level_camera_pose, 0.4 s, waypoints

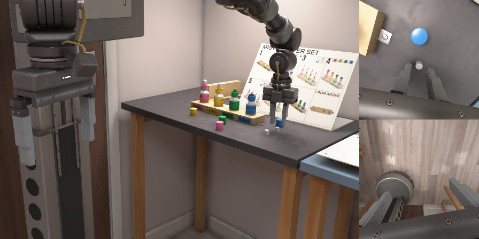R -181 217 572, 0 100 0, -52 0 -86, 110. L 350 408 1328, 0 100 0, 84 0 -55, 29. Base. Camera 447, 0 29 96, 100 -1 0
R455554393500600500448500414110 L588602582500600500584500445029 B500500500

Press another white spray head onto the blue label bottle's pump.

L588605582500600500583500445029
